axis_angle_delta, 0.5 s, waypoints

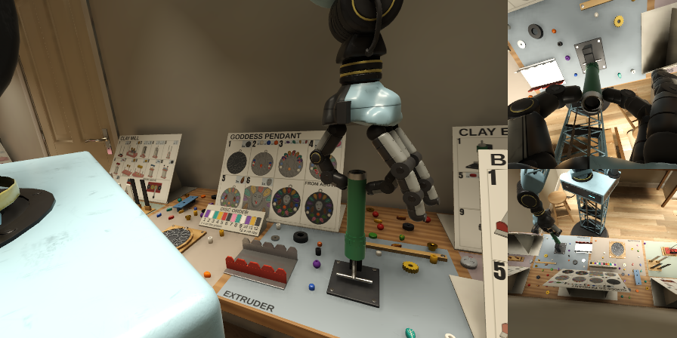R 529 39 984, 0 0 -100, 13 -99 0, 30, tips 0 -28 158, 30 101 174, 0 25 160, -30 95 176. Camera 153 -163 1141, 59 77 -26, 78 -62 -8

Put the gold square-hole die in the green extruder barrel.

position: 1.5 0.4 1.6; rotation: 0.13 -0.05 0.99 8.1; gripper: 3.5; thumb: 0.0 -0.3 0.0; index: 0.0 2.2 -1.7; middle: 0.0 0.4 -0.1; ring: 0.0 2.9 -1.9
